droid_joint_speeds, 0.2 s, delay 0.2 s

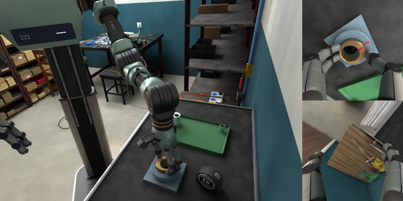R joints 61 -20 53 -11 -115 -77, 641 -54 260, 0 0 -100, 0 100 0, 126, tips 0 -75 146, 12 74 147, -12 74 147. L joints 38 12 58 10 -96 11, 609 345 56, 2 -1 -100, -95 -30 -1, 48, tips 0 33 145, 12 -33 147, -12 -32 146. Torso joints 920. Base. Camera 1017 240 538, -84 16 -51, 23 97 -8

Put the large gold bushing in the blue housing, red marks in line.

[0.00, 0.00, 0.01, 0.00, -0.01, 0.00, 0.00, 0.000, 0.000, 0.000, 0.000, 0.000, 0.000, 0.000, 0.000, 0.000, 0.00, 0.00, 0.01, 0.00, -0.01, 0.00, 0.54, 0.000, 0.020, 0.000, 0.000, -0.017, 0.000, 0.000, -0.021, 0.001, 0.000, 0.000, 0.000, 0.00]
